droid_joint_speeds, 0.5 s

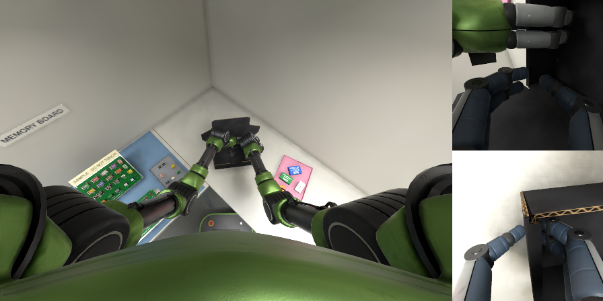R joints -15 9 75 -35 -86 -78, 515 -157 21, 4 11 -99, -14 99 10, 7, tips 0 -11 144, 12 13 146, -12 12 146. L joints -24 15 73 9 -72 -58, 565 -108 103, 23 -80 -56, 1 57 -82, 17, tips 0 25 145, 12 -7 142, -12 -12 143. Torso joints 812. Base. Head 0 63. Camera 97 0 937, 45 0 -89, 0 -100 0

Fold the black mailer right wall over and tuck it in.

[0.06, -0.05, 0.39, 0.12, -0.23, -0.23, 0.77, 0.000, -0.028, 0.002, 0.000, 0.020, 0.002, 0.000, 0.024, 0.000, -0.01, -0.17, 0.21, -0.56, 0.18, -0.98, 0.70, 0.000, 0.004, 0.000, 0.000, -0.012, 0.002, 0.000, -0.009, 0.003, 0.001, 0.000, 0.000, 0.000, 0.00, 0.00]
